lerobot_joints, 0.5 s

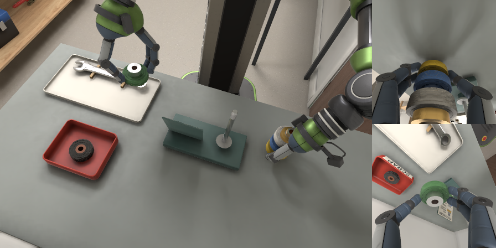R joints 11 -3 112 -17 -69 -131, 529 -305 170, 24 17 -96, -60 80 -1, 49, tips 0 -33 145, 12 34 146, -12 33 146. L joints -8 29 47 42 -57 129, 621 55 38, -19 -18 -97, 69 -72 0, 49, tips 0 33 145, 12 -33 146, -12 -33 146. Torso joints 803. Base. Camera 922 -186 596, -53 1 -85, -7 100 5
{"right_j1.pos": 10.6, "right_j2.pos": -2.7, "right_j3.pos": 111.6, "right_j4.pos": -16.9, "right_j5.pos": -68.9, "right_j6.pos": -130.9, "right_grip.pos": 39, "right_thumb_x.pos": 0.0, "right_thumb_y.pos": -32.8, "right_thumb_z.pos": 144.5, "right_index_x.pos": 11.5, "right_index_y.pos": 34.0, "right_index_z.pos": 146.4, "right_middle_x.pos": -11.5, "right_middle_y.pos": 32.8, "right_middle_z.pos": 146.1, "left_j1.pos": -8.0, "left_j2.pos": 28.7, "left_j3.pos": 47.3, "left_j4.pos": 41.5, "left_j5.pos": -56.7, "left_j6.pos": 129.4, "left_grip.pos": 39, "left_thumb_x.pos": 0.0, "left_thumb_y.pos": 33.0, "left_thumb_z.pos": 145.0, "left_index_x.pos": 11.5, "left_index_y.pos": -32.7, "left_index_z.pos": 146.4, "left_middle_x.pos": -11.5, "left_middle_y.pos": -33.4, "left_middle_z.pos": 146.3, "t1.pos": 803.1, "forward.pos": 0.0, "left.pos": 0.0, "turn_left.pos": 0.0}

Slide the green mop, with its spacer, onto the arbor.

{"right_j1.pos": -4.9, "right_j2.pos": 4.9, "right_j3.pos": 108.5, "right_j4.pos": -15.1, "right_j5.pos": -72.6, "right_j6.pos": -133.8, "right_grip.pos": 27, "right_thumb_x.pos": 0.0, "right_thumb_y.pos": -17.0, "right_thumb_z.pos": 141.2, "right_index_x.pos": 11.5, "right_index_y.pos": 19.7, "right_index_z.pos": 143.9, "right_middle_x.pos": -11.5, "right_middle_y.pos": 19.5, "right_middle_z.pos": 143.7, "left_j1.pos": -8.0, "left_j2.pos": 28.6, "left_j3.pos": 47.6, "left_j4.pos": 41.5, "left_j5.pos": -56.8, "left_j6.pos": 129.5, "left_grip.pos": 27, "left_thumb_x.pos": 0.0, "left_thumb_y.pos": 10.8, "left_thumb_z.pos": 139.1, "left_index_x.pos": 11.5, "left_index_y.pos": -15.7, "left_index_z.pos": 142.4, "left_middle_x.pos": -11.5, "left_middle_y.pos": -15.3, "left_middle_z.pos": 142.1, "t1.pos": 803.2, "forward.pos": 0.1, "left.pos": 0.0, "turn_left.pos": 0.0}
